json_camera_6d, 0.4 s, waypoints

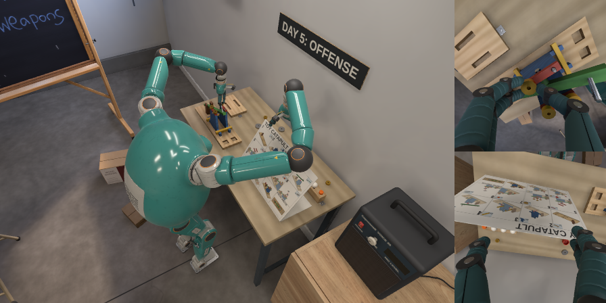R 259 -92 1235, 0 66 75, -64 -58 51, 126, tips 0 -75 146, 12 74 147, -12 74 147. L -36 -291 1629, 0 65 76, -16 75 -64, 17, tips 0 17 145, 12 -18 147, -12 -16 146. Base. Camera 1204, -1 -66 -75
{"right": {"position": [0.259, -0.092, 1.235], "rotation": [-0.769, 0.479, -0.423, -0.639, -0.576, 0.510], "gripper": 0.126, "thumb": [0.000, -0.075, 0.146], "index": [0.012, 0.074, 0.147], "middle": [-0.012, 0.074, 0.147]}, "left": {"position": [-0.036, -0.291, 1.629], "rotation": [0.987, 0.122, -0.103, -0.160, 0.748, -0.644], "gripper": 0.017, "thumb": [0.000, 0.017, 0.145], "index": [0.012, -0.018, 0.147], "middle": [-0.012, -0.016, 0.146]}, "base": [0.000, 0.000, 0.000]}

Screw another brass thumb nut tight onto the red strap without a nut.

{"right": {"position": [0.259, -0.091, 1.236], "rotation": [-0.770, 0.480, -0.420, -0.638, -0.575, 0.513], "gripper": 0.126, "thumb": [0.000, -0.075, 0.146], "index": [0.012, 0.074, 0.147], "middle": [-0.012, 0.074, 0.147]}, "left": {"position": [-0.038, -0.292, 1.630], "rotation": [0.454, 0.663, -0.596, -0.891, 0.350, -0.289], "gripper": 0.002, "thumb": [0.000, 0.012, 0.143], "index": [0.012, -0.012, 0.144], "middle": [-0.012, -0.013, 0.145]}, "base": [0.000, 0.000, 0.000]}
